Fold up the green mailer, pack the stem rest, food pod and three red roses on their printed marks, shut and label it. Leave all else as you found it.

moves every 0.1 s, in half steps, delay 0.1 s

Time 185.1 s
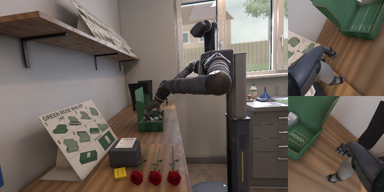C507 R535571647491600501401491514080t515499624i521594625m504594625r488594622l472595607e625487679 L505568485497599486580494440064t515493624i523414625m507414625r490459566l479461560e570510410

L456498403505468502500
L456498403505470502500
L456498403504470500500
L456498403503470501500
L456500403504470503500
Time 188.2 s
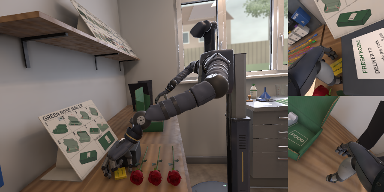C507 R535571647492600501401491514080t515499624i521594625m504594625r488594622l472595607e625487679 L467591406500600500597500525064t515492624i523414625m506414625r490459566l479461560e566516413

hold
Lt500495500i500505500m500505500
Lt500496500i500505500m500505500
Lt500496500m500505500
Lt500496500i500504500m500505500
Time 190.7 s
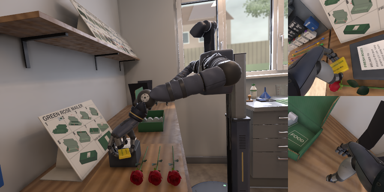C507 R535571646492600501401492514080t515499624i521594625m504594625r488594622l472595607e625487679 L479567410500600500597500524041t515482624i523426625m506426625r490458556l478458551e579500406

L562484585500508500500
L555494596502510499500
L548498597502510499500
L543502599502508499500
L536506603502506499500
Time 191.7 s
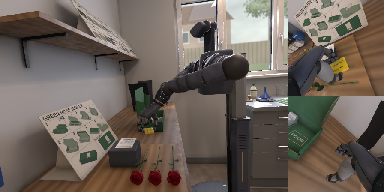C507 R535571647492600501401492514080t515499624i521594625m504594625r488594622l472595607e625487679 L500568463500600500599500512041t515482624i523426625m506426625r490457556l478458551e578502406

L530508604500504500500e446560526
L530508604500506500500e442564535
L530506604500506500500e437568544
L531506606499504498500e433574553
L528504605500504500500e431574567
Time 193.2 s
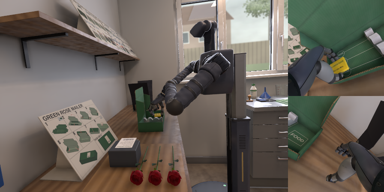C507 R535571647492600501401491514080t515499624i521594625m504594625r488594622l472595607e625487679 L517571555500600500600500495041t515482624i523426625m506426625r490457556l478458551e534544473

L506502607501506502500e490500602
L505502608500506500500e497496601
L505502608500506500500e502492598
L506502607503506501500e497476594
L506502607503506501500e488450590
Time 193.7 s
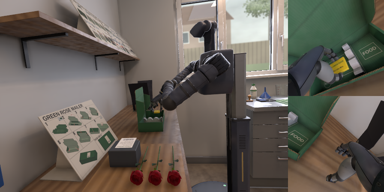C507 R535572647492600501401492514080t515499624i521594625m504594625r488594622l472595607e625487679 L518571583500600500600500490041t515482624i523426625m506426625r490457556l478458551e533541502

L504504606502506499500e488436590
L500508599502506499500e503452584
L494514587501504502500e519476571
L478532552e520496542
L466550518503502501500e512510510
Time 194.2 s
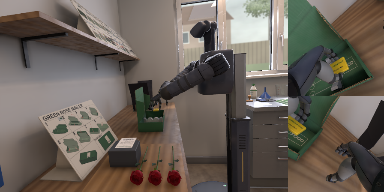C507 R535572647492600501401491514080t515499624i521594625m504594625r488594622l472595607e625487679 L517576607500600499599500486041t515482624i523426625m506426625r490457556l478458551e535531523

L473558501e509518495
L487558496502500499500
L496550497
L500540500
L502532499
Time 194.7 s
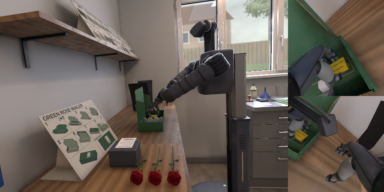C507 R535572647492600501401491514080t515499624i521594625m504594625r488594622l472595607e625487679 L513590607500600500599500486041t515482624i523426625m506426625r490457556l478458551e538536522

L501524497t501491499i499505500m500505499
L499512498t500497500i500502500m500502500
Lt500501500i500499500m500499500
Lt500502500i500498500m500498500
Lt500503500i500497500m500497500
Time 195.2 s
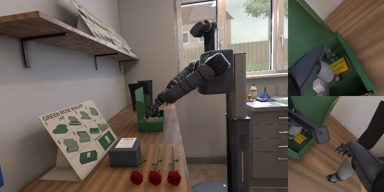C507 R535572647492600501401491514080t515499624i521594625m504594625r488594622l472595607e625487679 L513593607500600500599500486045t515484625i523425626m506424625r490457556l478458551e539538522

Lt500502500
Lt500501500i500498500m500498500r500501501l500501501
Lr500503503
Li500499500r500502506l501502505
Lr500501504l501501504
Lr500500503l501501506
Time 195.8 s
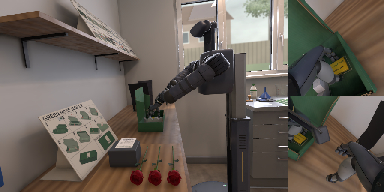C507 R535571647492600501401491514080t515499624i521594625m504594625r488594622l472595607e625487679 L513593607500600500599500486049t515485625i523422626m506422625r490460560l478460554e539538522

Lr500500502l500501504
Lr500500502l500501504
L500496500r500500502l500500502
L500478500r500500502
L502458499r500500502
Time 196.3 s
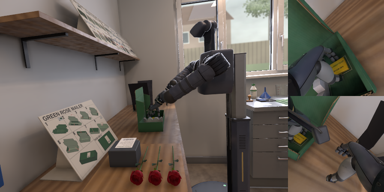C507 R535572647492600501401491514080t515499624i521594625m504594625r488594622l472595607e625487679 L513592607500600500599500486049t515485625i523422626m506422625r490460564l478461559e538537522

L506446499r500500502e483478498
L512440496t500495500i500504500m500505500e483476498
L526432489t500488500i500511500m500512500e481476494
L535430477t500497500i500501500m500501500e472464485
L524456442499500503500t500493499i500504499m500503499r500500499l500500499e464474453
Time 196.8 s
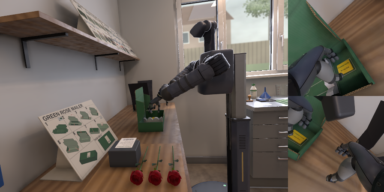C507 R535572647492600501401492514080t515499624i521594625m504594625r488594622l472595607e625487679 L517576606500600501599500486035t515478625i523429626m506429626r490460566l478461560e533530520

L505484410t500496500i500504500m500504500r500500501l501500500e465498421
L494498395t500496500i500505500m500505500r500500501e470510403
L494498390501500502500t500497500i500504500m500504500r500500501e476506402
L495498392t500496499m500502499r500500499
L497498395499500503500t500499500m500501500r500500499
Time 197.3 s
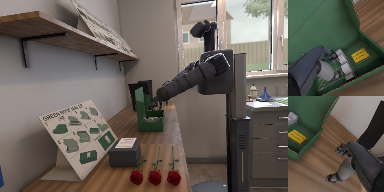C507 R535571646492600501401492514080t515499624i521594625m504594625r488594622l472595607e625487679 L519571580497600501599503485026t515474624i523433625m506433625r490460567l479461560e525530495

L497500395t500497500i500502500m500502500
L496500394498500501500t500494499i500504499m500504499r500499498l500500498e500492396
L494498395499500503500t500501500i501500500m500500501r500500501l499500500e505484393
L494498395t500502500i500499500m500499500r500500501e516484392
L494498397499500503500l500500501e524482390
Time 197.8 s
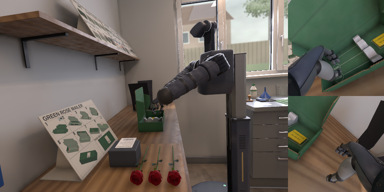C507 R535571647492600501401491514080t515499624i521594625m504594625r488594622l472595607e625487679 L517570551495600501599506485020t515470624i524435625m506435625r490460566l479461559e527528465

L491500396m500499500e534478388
L489500397501498502500e549482386
L486500396501498502500
L486500396499500503500
L486500396499500503500
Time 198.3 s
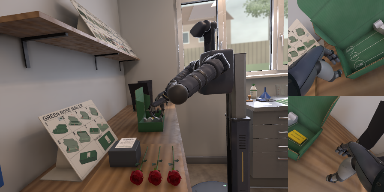C507 R535571647492600501401491514080t515499624i521594625m504594625r488594622l472595607e625487679 L514570522492600502599508486024t515472624i523434625m506434625r490460566l479461559e541522434

L485500397499500503500
L487500398500500504500
L498502397
L507506397501500502500
L514508398501500502500
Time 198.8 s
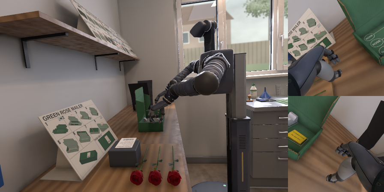C507 R535572647492600501401492514080t515499624i521594625m504594625r488594622l472595607e625487679 L512571494489599501598511486024t515472624i523434625m506434625r490460566l479461559e567508411

L519508398501500502500
L519508398501500502500
L519508398500500504500
L520510399e587446490
L519510398501500502500
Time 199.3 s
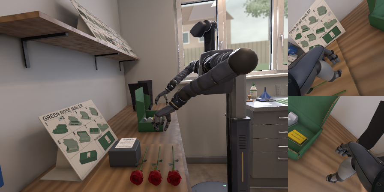C507 R535571647492600501401492514080t515499624i521594625m504594625r488594622l472595607e625487679 L517573465487599502598513486024t515472624i523434625m506434625r490460566l479461559e594490404

L517508399
L519508398501500502500
L519508398500500504500
L520508399
L520508399501498502500
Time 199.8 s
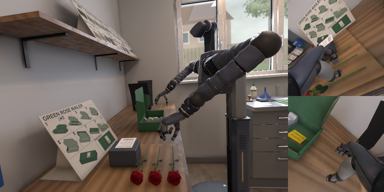C507 R535571647492600501401491514080t515499624i521594625m504594625r488594622l472595607e625487679 L523575437484599502598516486024t515472624i523434625m506434625r490460566l479461559e611481405

L516508406501498502500
L511506443
L503502480
hold
L499500503
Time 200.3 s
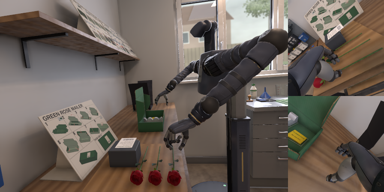C507 R535571646492600501401491514080t515499624i521594625m504594625r488594622l472595607e625487679 L526577420483599503598517486024t515472624i523434625m506434625r490460566l479461559e615480406

L499504503
L493522504
L487540505
L486542503
L490538503
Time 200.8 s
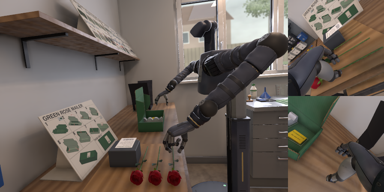C507 R535571646492600501401492514080t515499624i521594625m504594625r488594622l472595607e625487679 L523584421483599503598517486024t515472624i523434625m506434625r490460566l479461559e613487405

L496532502
L500526500498500501500
L501516502
hold
hold
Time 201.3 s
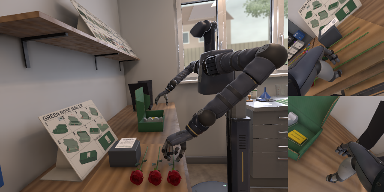C507 R535571646492600501401491514080t515499624i521594625m504594625r488594622l472595607e625487679 L523590422483599502598517486024t515472624i523434625m506434625r490460566l479461559e612493404

Lt500497500i500503500m500504500
Lt500496500i500504500m500505500
L500500500m500505500
Lt500497500i500504500m500505500
Lt500497500i500504500m500505500
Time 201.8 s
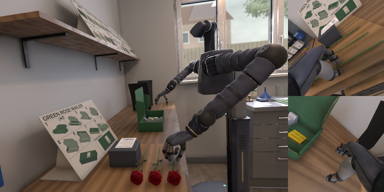C507 R535571647492600501401491514080t515499624i521594625m504594625r488594622l472595607e625487679 L523590422483599502598517486014t515468624i523439625m506440626r490460566l479461559e612493404

Lt500497500i500504500m500505499
Lt500497500i500504500m500506499
Lt500497500i500504500m500505500
Lt500497500i500504500m500504500
Lt500496500i500505500m500499500
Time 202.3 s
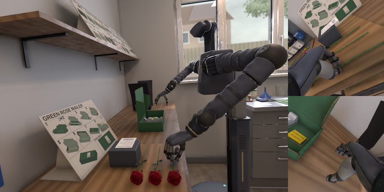C507 R535571647492600501401491514080t515499624i521594625m504594625r488594622l472595607e625487679 L523590422483598502598517486004t515464624i524445625m507446626r490460566l479461559e612493404

Lt500501500i500505500m500499500
Lt500497499i500501499m500503499
Lt501490497i499503498m499507498r500500497l500500498
Lt502483494i498505497m499509496
L500498500t502483494i498506497r500500497l501500497
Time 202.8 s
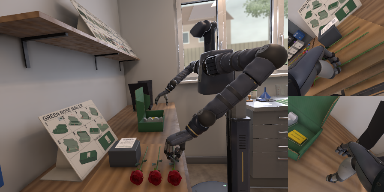C507 R535571647492600501401491514080t515499624i521594625m504594625r488594622l472595607e625487679 L523590422483599502598517486001t515463624i523447625m506447625r490460564l479461558e612493404

L500488500i498507497m499509495r500500497
L502474499m499509496r500500497l501499498
L506460499t501485494r500500497l500500498
L511450499m500508496r500500497l500500498
L512442498
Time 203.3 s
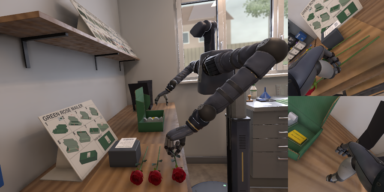C507 R535571646492600501401491514080t515499624i521594625m504594625r488594622l472595607e625487679 L524580421483599502598517486000t516462624i523447625m506448625r490460560l479460554e614485405

L511440499r500499497l500499498
L505462502
hold
L499500498r499499499l500499498
hold
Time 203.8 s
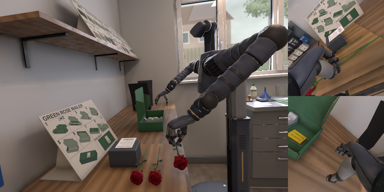C507 R535572647492600501401492514080t515499624i521594625m504594625r488594622l472595607e625487679 L525573422483599502598517486000t516462624i523447625m506448625r490459557l479459552e615477407

hold
Lt500485495r500499499
L497498524500502504500
L487496566500502509500
L479496594501502511500
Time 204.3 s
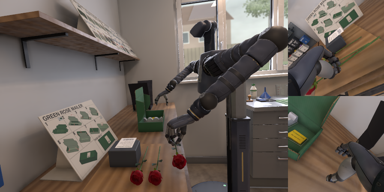C507 R535571646492600501401491514080t515499624i521594625m504594625r488594622l472595607e625487679 L524573428480598502597521485000t515463624i523447625m506448625r490458556l478458551e617480406

L479496601500502509500e485542490
L480494603499502512500e469538489
L479494601499502512500e454542490
L479494601501502511500
L479496601501502511500
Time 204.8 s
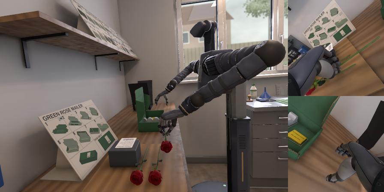C507 R535571647492600501401491514080t515499624i521594625m504594625r488594622l472595607e625487679 L518571456470595503594530484000t515463624i523447625m506448625r490458556l478458551e606492404

L479496601499504512500
L479496601499504512500
L478496600501502511500
L473496600501502511500
L476496601499502512500
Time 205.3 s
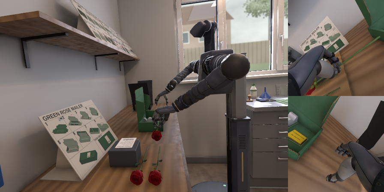C507 R535571647492600501401491514080t515499624i521594625m504594625r488594622l472595607e625487679 L511570484460591504590540482000t515463624i523447625m506448625r490458556l478458551e573501408

L483494601499502512500e369534564
L497496601500502509500t500484494i499506498m499508495r500499499e379538579
L508498602499500507500e390544587
L515500603e403550598
L516500604499502503500e416550607
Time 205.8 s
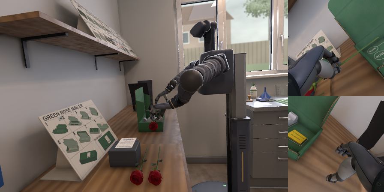C507 R535571647491600501401491514080t515499624i521594625m504594625r488594622l472595607e625487679 L510569513453588504586547481000t515462624i523446625m506448625r490457556l478458551e541512430

L515502603500502504500e430550611
L515500603500500504500e443550616
L513500602500500504500e457544615
L506500603500502504500e468536612
L495500602500502504500e478528604
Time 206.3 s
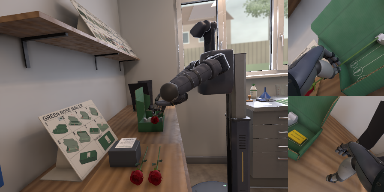C507 R535572647492600501401492514080t515499624i521594625m504594625r488594622l472595607e625487679 L512569545449586505584551480000t515462624i523446625m506448625r490457556l478458551e526525461

L485500600e484518599
L480502601499500503500e489512596
L478502600500502504500e496510592
L478500600500502504500e501508588
L478500600500502504500e505506588
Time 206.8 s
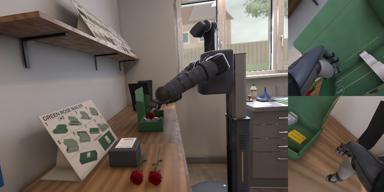C507 R535572647492600501401492514080t515499624i521594625m504594625r488594622l472595607e625488679 L507570570447585504582553479000t515462624i523446625m506448625r490457556l478458551e524529488

L472514580e507504566
L461534543
L464536512
L481520499t499485494i499507497m500508496
hold
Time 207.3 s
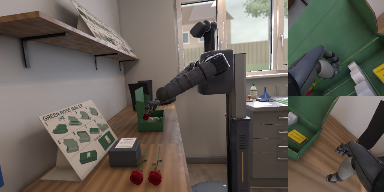C507 R535571647492600501401492514080t515499624i521594625m504594625r488594622l472595607e625487679 L499576582446584505582554479000t515462624i523446625m506448625r490457556l478458551e526531497

hold
hold
L490518498509506500500
L481536499515510499500
L483544498510508497500e504512482
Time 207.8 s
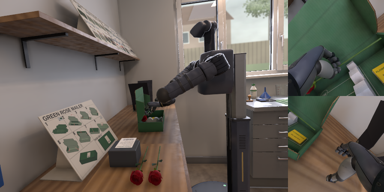C507 R535572647492600501401491514080t515499624i521594625m504594625r488594622l472595607e625487679 L498580582446584512581555479000t515463624i523447625m507448625r490457556l478458551e526533494

L490540498504504498500e504510495
L494536501e507512501
L496532502
L498524501
L499518498t500488496i499504499m499506497
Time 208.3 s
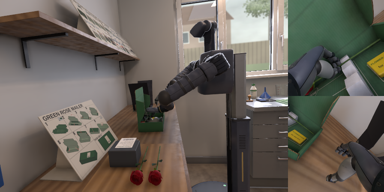C507 R535572647491600501401491514080t515499624i521594625m504594625r488594622l472595607e625487679 L496589582447584514581555478000t515463624i523447625m507448625r490457556l478458551e528536494

L499510498t500496499i500501500m499502499
Lt500501500i500499500m500499500
Lt500503500i500499499m500498500
Lt500504500i500497500m501497500
Lt500504500i500496500m500496500
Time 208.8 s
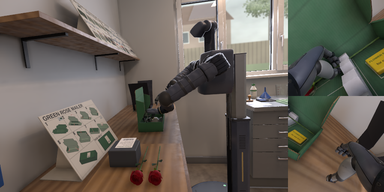C507 R535572647492600501401492514080t515499624i521594625m504594625r488594622l472595607e625487679 L496590582447584514581555478006t515465624i524444625m507446625r490457556l478458551e528536494

Lt500502500
hold
Lt500499500
L500500500
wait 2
L510480497
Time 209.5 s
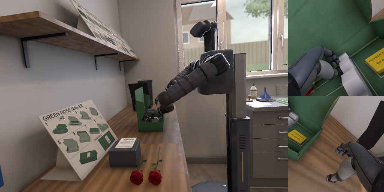C507 R535571647492600501401492514080t515499624i521594625m504594625r488594622l472595607e625487679 L496590582447584514581555478010t515466624i524441625m507442625r490457556l478458551e528536494

L522456495e489484492
L539438493t500501500i500499500m500496500r500501502l501502502e487478493
L554430487t500504500i500496500m500493500r500502506l501502505e489480492
L556440469501500497500t500506500i500493500m500492500r500501505l500501504e489482479
L545456445500498496500r500501503l500501503
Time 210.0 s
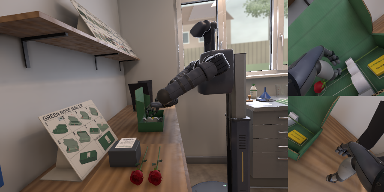C507 R535572647492600501401491514080t515499624i521594625m504594625r488594622l472595607e625487679 L507575578448584515581554478018t515470624i524437625m507436625r490459560l479460555e525532491

L532474420498498496500m499497500r500502504l500500502
L524490404499498494500e498490418
L520496397498496492500l500500502e503486410
L520496395498496492500r500500502e509484405
L520496397498498492500l500500502e514480402
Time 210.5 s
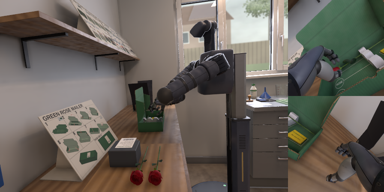C507 R535571647491600501401491514080t515499624i521594625m504594625r488594622l472595607e625487679 L515571552453587513585549480024t515472624i524434625m506433625r490461564l478461557e526528468

L516496397496498493500r500499501e521474399
L503498394496498493500r500499501l501500502e529462392
L490500395498498492500e542454386
L480500397500496491500e553450386
L477500399498496492500e562444391
